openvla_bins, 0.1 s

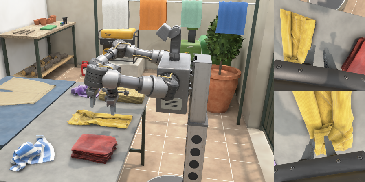R -299 92 1989, -9 91 40, -17 39 -91, 27. L -142 127 1778, 2 85 53, -17 52 -84, 24. Base. Camera 923, 1 -93 -37

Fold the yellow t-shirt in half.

128 127 130 127 128 127 63 120 130 119 124 128 129 55 128 128 128
